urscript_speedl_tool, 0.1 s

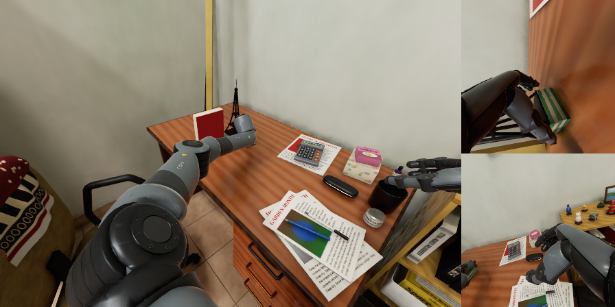R 337 239 267, -35 58 74, 91 0 42, 56, tips 17 10 124, 27 83 125, 6 83 125, -16 83 121. L 57 487 865, -45 67 59, -80 0 -61, 96, tips 17 15 121, 29 -105 124, 6 -109 124, -18 -109 120. Camera 542, 0 58 82, 100 0 0

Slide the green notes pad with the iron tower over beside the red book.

speedl(in_tool([0.000, 0.000, 0.000, 0.00, 0.00, 0.00]), a=5) # right
rq_move(104) # right
set_thumb([0.000, 0.000, 0.000]) # right
set_index([0.000, 0.000, 0.000]) # right
set_middle([0.000, 0.000, 0.000]) # right
set_ring([0.000, 0.000, 0.000]) # right
speedl(in_tool([0.015, 0.001, -0.167, 0.00, 0.00, 0.00]), a=5) # left
rq_move(0) # left
set_thumb([0.000, 0.000, 0.000]) # left
set_index([0.000, 0.000, 0.000]) # left
set_middle([0.000, 0.000, 0.000]) # left
set_ring([0.000, 0.000, 0.000]) # left
